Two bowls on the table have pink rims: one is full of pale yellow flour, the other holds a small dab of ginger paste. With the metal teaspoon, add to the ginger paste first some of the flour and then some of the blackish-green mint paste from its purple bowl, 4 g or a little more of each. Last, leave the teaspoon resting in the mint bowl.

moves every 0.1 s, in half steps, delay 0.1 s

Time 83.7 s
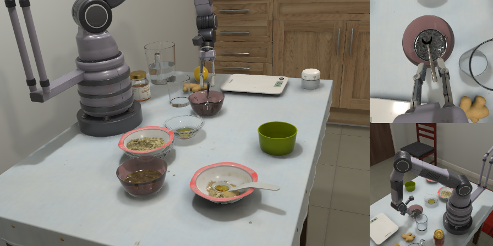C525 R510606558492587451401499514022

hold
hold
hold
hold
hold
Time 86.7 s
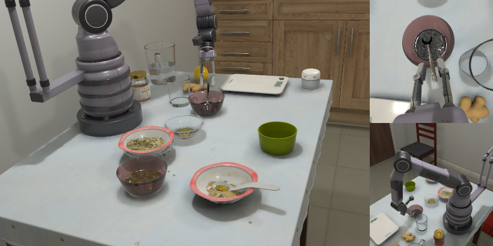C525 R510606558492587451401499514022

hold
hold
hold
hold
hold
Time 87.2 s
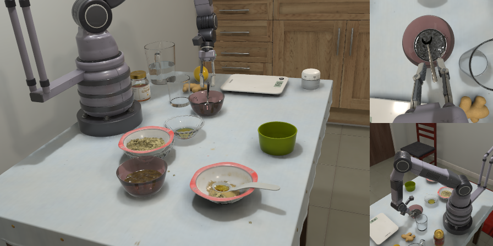C525 R510606558492587451401499514022

hold
hold
hold
hold
hold
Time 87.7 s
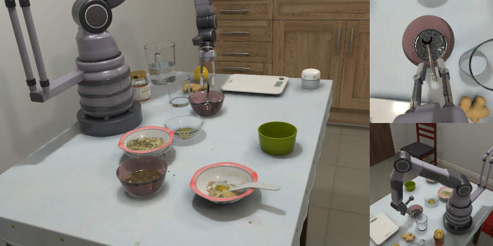C525 R510606558492587451401499514022

hold
hold
hold
hold
hold
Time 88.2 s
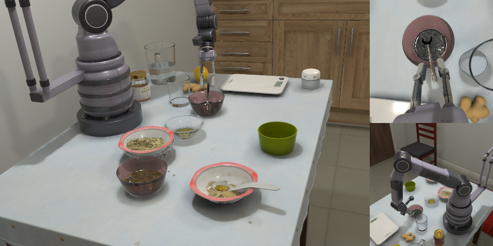C525 R510606558492587451401499514022

hold
hold
hold
hold
hold
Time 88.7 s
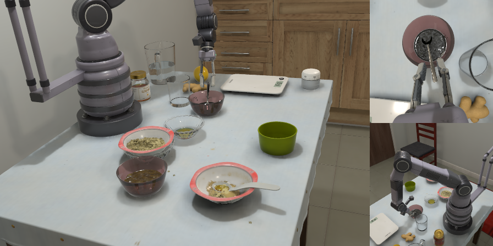C525 R510606558492587451401499514022

hold
hold
hold
hold
hold
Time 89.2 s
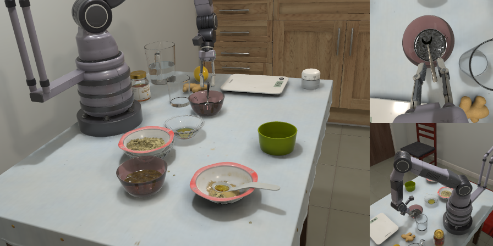C525 R510606558492587451401499514022

hold
hold
hold
hold
hold
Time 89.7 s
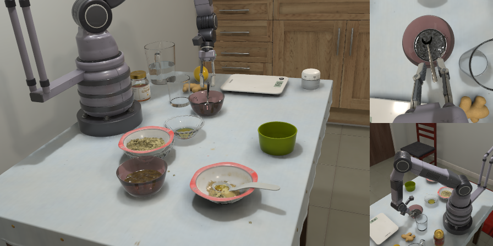C525 R510606558492587451401499514022

hold
hold
hold
hold
hold
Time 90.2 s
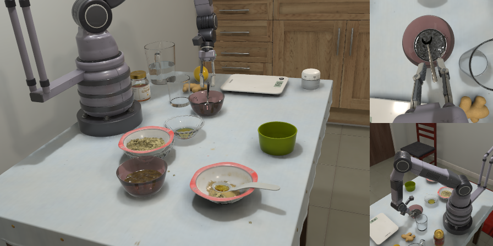C525 R510606558492587451401499514022

hold
hold
hold
hold
hold
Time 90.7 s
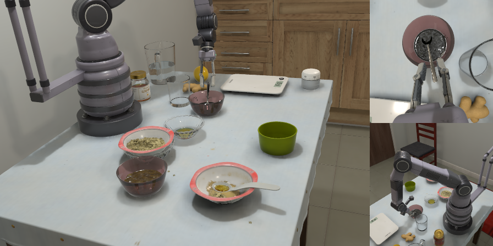C525 R510606558492587451401499514022

hold
hold
hold
hold
hold
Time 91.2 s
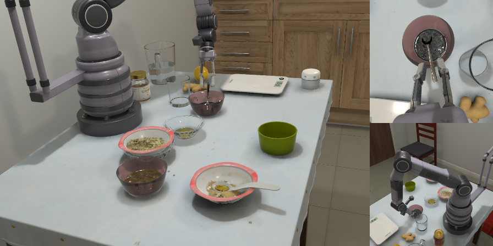C525 R510606558492587451401499514022

hold
hold
hold
hold
hold
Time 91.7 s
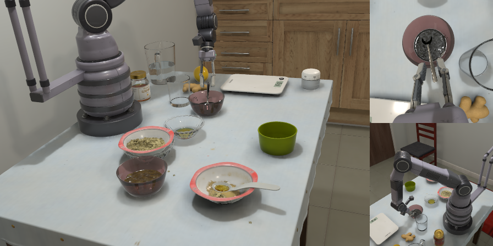C525 R510606558492587451401499514022

hold
hold
hold
hold
hold
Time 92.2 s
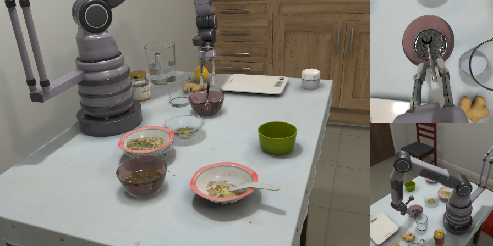C525 R510606558492587451401499514022

hold
hold
hold
hold
hold
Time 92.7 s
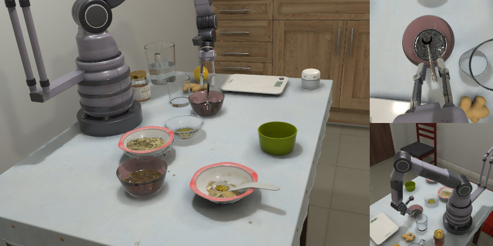C525 R510606558492587451401499514022

hold
hold
hold
hold
hold
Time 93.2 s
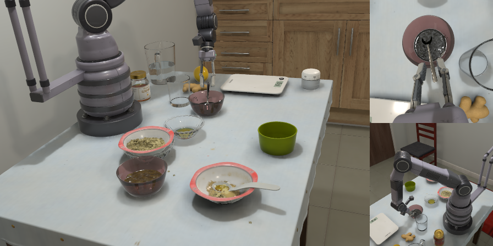C525 R510606558492587451401499514022

hold
hold
hold
hold
hold
